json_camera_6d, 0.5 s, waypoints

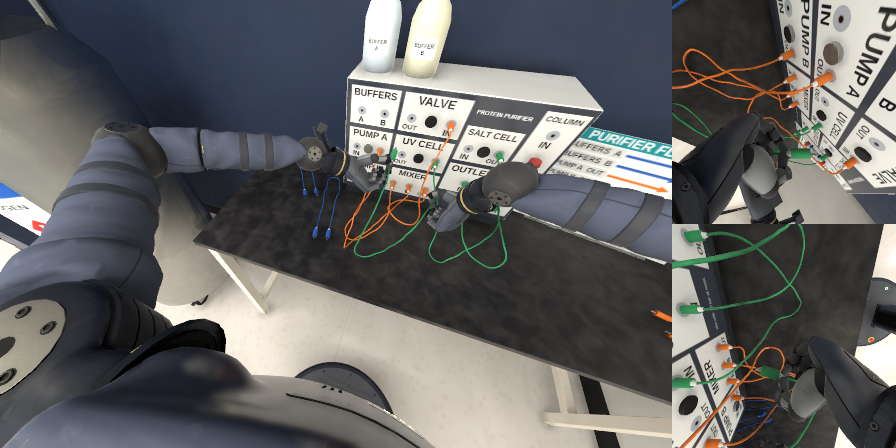R 239 -53 582, -42 -36 83, 25 84 49, 0, tips 17 37 106, 19 53 108, 7 45 62, -10 42 56, -22 42 51. L 151 -150 576, 98 -16 -12, -18 -47 -86, 0, tips 15 -37 106, 20 -51 108, 7 -44 65, -10 -42 58, -21 -41 53. Base. Head 21 52. Camera 616, 0 -62 -78
{"right": {"position": [0.239, -0.053, 0.582], "rotation": [0.871, -0.416, 0.262, 0.252, 0.835, 0.488], "gripper": 0.000, "thumb": [0.017, 0.037, 0.106], "index": [0.019, 0.053, 0.108], "middle": [0.007, 0.045, 0.062], "ring": [-0.010, 0.042, 0.056], "little": [-0.022, 0.042, 0.051]}, "left": {"position": [0.151, -0.150, 0.576], "rotation": [-0.080, -0.867, 0.492, -0.179, -0.473, -0.863], "gripper": 0.000, "thumb": [0.015, -0.037, 0.106], "index": [0.020, -0.051, 0.108], "middle": [0.007, -0.044, 0.065], "ring": [-0.010, -0.042, 0.058], "little": [-0.021, -0.041, 0.053]}, "base": [0.000, 0.000, 0.000], "head": [0.365, 0.899]}

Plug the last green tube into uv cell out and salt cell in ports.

{"right": {"position": [0.324, -0.137, 0.570], "rotation": [0.679, -0.660, 0.322, 0.447, 0.720, 0.531], "gripper": 0.000, "thumb": [0.018, 0.044, 0.102], "index": [0.020, 0.045, 0.103], "middle": [0.007, 0.044, 0.063], "ring": [-0.010, 0.043, 0.056], "little": [-0.021, 0.041, 0.052]}, "left": {"position": [0.189, -0.157, 0.658], "rotation": [-0.186, -0.673, 0.716, 0.059, -0.735, -0.676], "gripper": 0.000, "thumb": [0.017, -0.041, 0.104], "index": [0.020, -0.046, 0.105], "middle": [0.007, -0.044, 0.067], "ring": [-0.010, -0.041, 0.059], "little": [-0.021, -0.041, 0.053]}, "base": [0.000, 0.000, 0.000], "head": [0.365, 0.899]}
